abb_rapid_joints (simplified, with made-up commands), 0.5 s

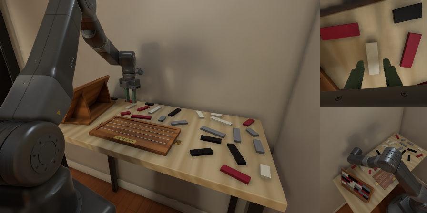R joints -26 50 65 0 65 27, 630 209 43, 0 0 -100, -2 -100 0, 35. Torso joints 408. Base. Camera -20 -363 342, 80 47 -37, 51 -86 0
MoveAbsJ [-26.3,49.6,65.4,0.1,64.7,27.2], v10, fine, tool0;
g_MoveTo 35.1;
Set_torso [407.8];
Set_base [0.0,0.0,0.0];

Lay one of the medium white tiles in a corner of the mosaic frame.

MoveAbsJ [-26.3,50.1,65.9,0.1,63.7,27.3], v10, fine, tool0;
Set_base [0.0,0.1,0.0];
